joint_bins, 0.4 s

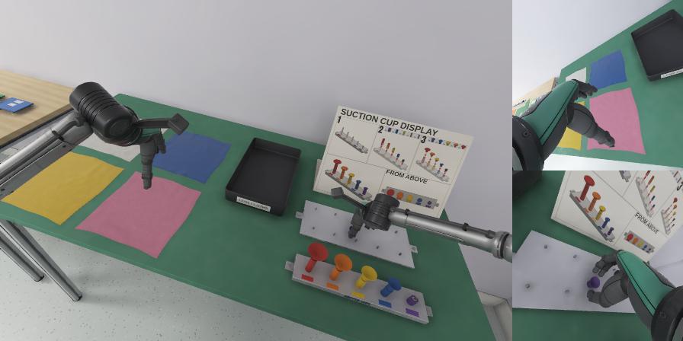R joints -54 136 32 89 69 -47 93, 607 -360 33, 0 1 -100, 81 -58 -1, 37, tips 15 21 124, 24 73 125, 6 73 125, -10 40 66, -22 40 60. L joints 91 43 -64 90 59 -84 42, 623 192 228, 0 0 -100, -100 -1 0, 96, tips 15 12 123, 21 -106 124, 4 -106 125, -13 -107 122, -28 -104 102. Torso joints 242. Base. Camera 191 21 619, 74 -11 -67, -4 -99 11

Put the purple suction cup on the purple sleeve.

124 129 128 127 125 130 132 98 128 128 128 128 128 128 128 128 128 128 128 128 128 128 128 128 128 128 128 128 128 128 255 128 128 128 128 128 128 128 128 128 128 128 128 128 128 128 128 128 128 128
